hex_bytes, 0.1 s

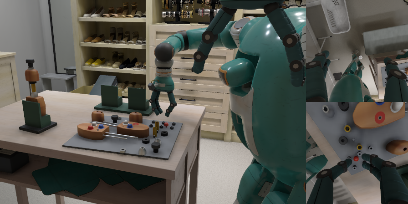R 41 385 1067, -1 100 0, -78 0 63, 23, tips 0 -21 146, 12 19 147, -12 20 146. L 138 85 426, 1 100 0, -85 1 52, 126, tips 0 75 145, 12 -74 147, -12 -74 147. Base. Camera 466, 0 31 95, 100 0 0

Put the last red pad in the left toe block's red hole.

7C87FC81F7FF8029A8D06800800800800800800800800800800800800800800800000800800800800800800800800800800800800
